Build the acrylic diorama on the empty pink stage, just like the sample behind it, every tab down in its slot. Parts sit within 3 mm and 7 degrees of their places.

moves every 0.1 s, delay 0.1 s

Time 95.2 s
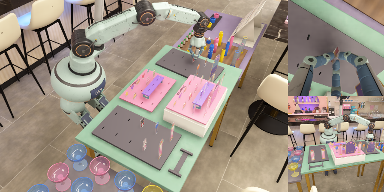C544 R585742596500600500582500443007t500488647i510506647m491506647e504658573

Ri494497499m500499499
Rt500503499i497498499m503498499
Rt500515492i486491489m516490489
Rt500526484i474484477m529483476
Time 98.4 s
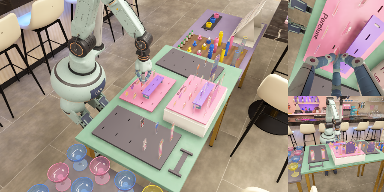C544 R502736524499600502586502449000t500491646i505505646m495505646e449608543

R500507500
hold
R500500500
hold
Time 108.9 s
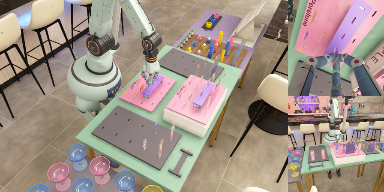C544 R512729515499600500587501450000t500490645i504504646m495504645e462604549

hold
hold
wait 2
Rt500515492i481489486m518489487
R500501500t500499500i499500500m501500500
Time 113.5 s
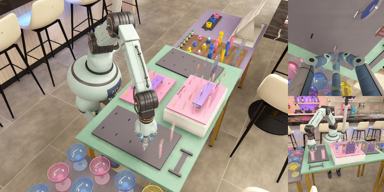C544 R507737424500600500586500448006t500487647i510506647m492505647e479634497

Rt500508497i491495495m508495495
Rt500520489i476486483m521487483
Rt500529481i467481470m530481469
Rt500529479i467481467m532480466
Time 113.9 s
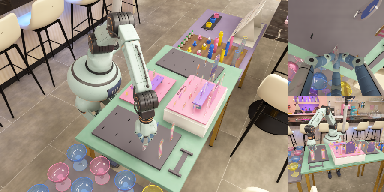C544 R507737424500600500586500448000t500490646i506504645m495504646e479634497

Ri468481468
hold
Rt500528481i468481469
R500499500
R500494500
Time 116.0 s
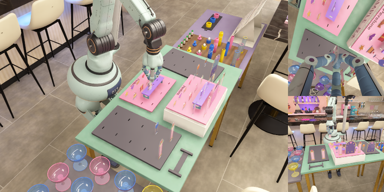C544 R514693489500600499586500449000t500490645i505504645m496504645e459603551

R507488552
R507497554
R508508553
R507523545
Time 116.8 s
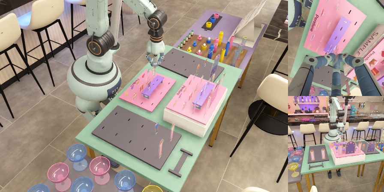C544 R518710524499600500586501449000t500490645i505504645m496504645e451602555

R501538504
R500527502
R500516501
R500508500
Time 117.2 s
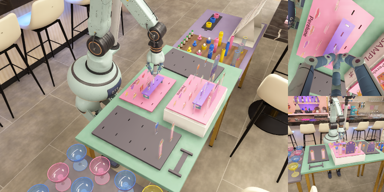C544 R518723525499600501586501449000t500490645i505504645m496504645e458603551

hold
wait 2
R500501500
R499503501
R499504500
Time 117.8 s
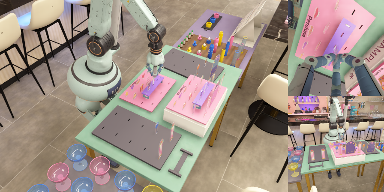C544 R518723525499600501586501449000t500490645i505504645m496504645e459603551

R500505499
R500506500
R500507501
hold
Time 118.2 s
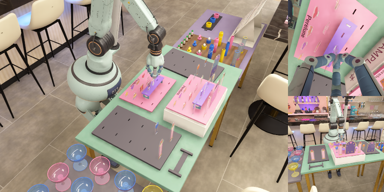C544 R518726525499600501586501449000t500490645i505504645m496504645e460604550

R500501500
hold
hold
R500501500t500515492i482489487m518489486
Rt500499500i499500500m501500500
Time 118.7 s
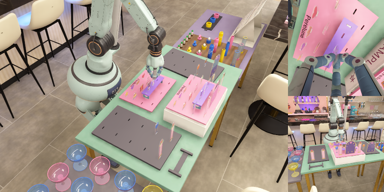C544 R518727525499600501586501449000t500490645i506504645m496504646e461604550

Rt500498500i502501500m498501500
R500500500t500496500i503502500m497502500
R500494500t500492500i508504500m490505500
R501485501t500490500i508504501m490505500
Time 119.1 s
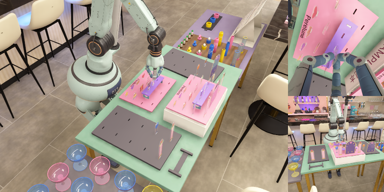C544 R518726525499600501586501449009t500484646i509506645m491506646e460603550

R505473504t500495500i508504501
R511466508m495502501
R524469516
R535478524500501500500
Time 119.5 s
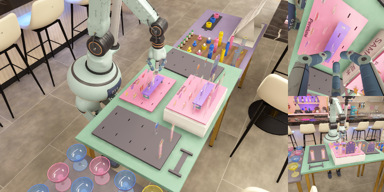C544 R525712530499600501586501449024t500479646i517510646m483510647e455603552

R542490528t500500501
R544498529500501500500
R545504530500502500500
R544508530
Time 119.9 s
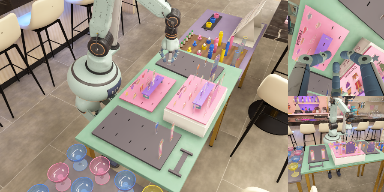C544 R542711542498600500585501447025t500479647i517510646m483510647e467605550

R544511530501501499500
R544512529501501499500
R543513529
R543515529500501499500
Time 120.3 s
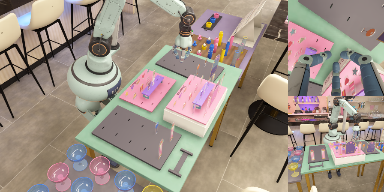C544 R560716555498600500584501446025t500479647i517511646m483510647e485611551

R543515529500502498500
R543515528
R543515528501501499500
R543516529
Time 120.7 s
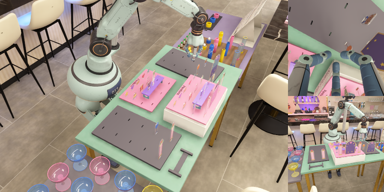C544 R581723570499600500583501444025t500479647i517511646m483510647e502621557

R542516528500501499500
R541516527500502499500
R535515523
R529513519
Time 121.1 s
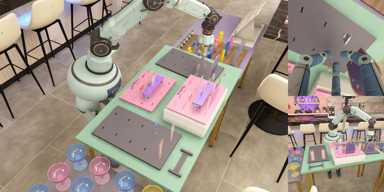C544 R596729580499600500582501443025t500479647i517511646m483510647e516636564

R519509512
R511507507
R505504503
hold
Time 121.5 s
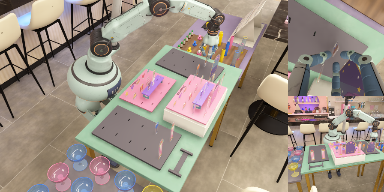C544 R602732584499600500582500443025t500479647i517511646m483510647e521642566

hold
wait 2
R500509499t500506500i496497501m505497500
R500518499
R501520500t500506500i496497500m505497500
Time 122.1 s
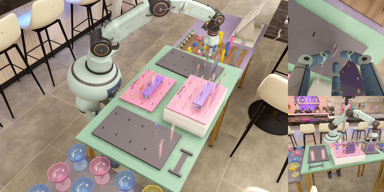C544 R602734584499600500582500443020t500482647i516509647m484509647e522643566

R500514501t500506499i494497499m505497499
R499508501t500506499i494497499m505497499
Rt500505500i495497500m505497500
R499500500t500499500i496497500m500499500
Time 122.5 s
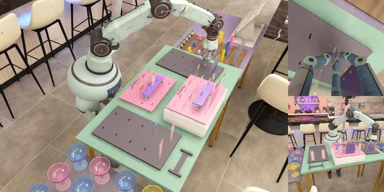C544 R602740584500600500582500443007t500489647i510506647m490506647e523644567

Ri495496500m499500500
Ri494496499
Rt500514494i486491490m515491491
Rt500525486i475485478m528483479
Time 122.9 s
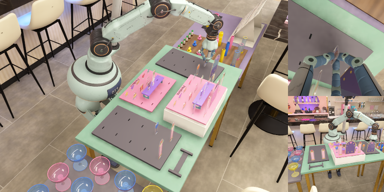C544 R601740584500600500582500443005t500487647i506504648m490506647e522644567

Rt500531478i467480464m535480466
R500499500t500529479i468480466m533480468
R500494500
R500488500
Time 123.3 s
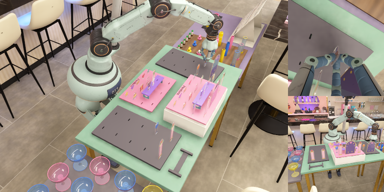C544 R601739584500600500582500443000t500491646i504504646m494504645e522644567

R497478497
R493468492
R485464483
R477465475
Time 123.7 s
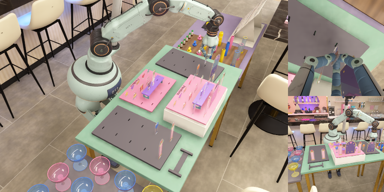C544 R599728582500600500582500443000t500491646i504504646m494504645e517636564

R470468470500499500500
R467472468
R464476469500499501500
R462478469500498501500
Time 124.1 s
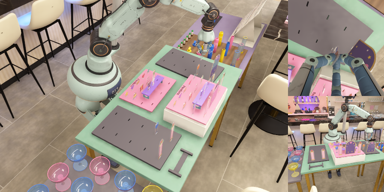C544 R584714567500600500583500444000t500491646i504504646m494504645e502622556

R461479470
R459480470500499501500
R458482472500499502500
R457484473499498502500
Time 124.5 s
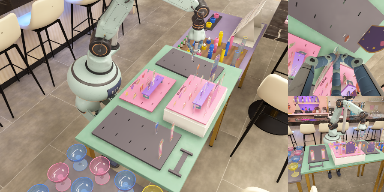C544 R569706555500600501584500445000t500491646i504504646m494504645e485611551

R455487475
R453489477500499501500
R452494479500499501500
R452500480500498501500
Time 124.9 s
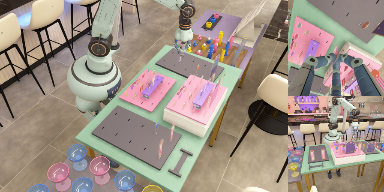C544 R549700544500600501585501447000t500491646i504504646m494504645e466605550

R453510482
R455521485500499501500
R465533490
R476541493
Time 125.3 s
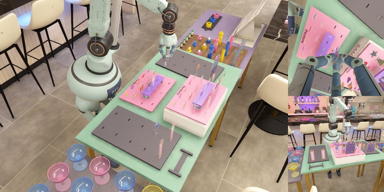C544 R529707537500600501586501449000t500491646i504504646m494504645e455603552

R486541496
R493535498
R498524500
R500515500500499500500
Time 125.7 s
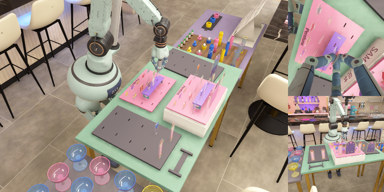C544 R524724535499600501586501449000t500491646i504504646m494504645e461604550

R500507500
hold
hold
hold
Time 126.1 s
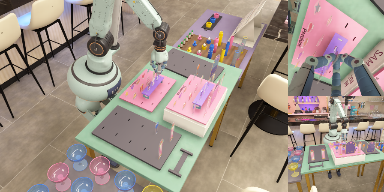C544 R524726535499600501586501450000t500491646i504504646m494504645e462604550

R500501500
R499503500
R499504500
R500505500
R500506500
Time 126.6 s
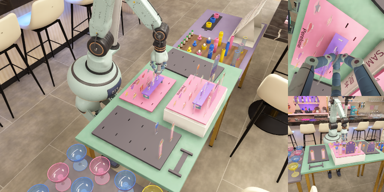C544 R524728535499600501586501450000t500491646i504504646m494504645e463604549

R500507500
R500505500
hold
hold
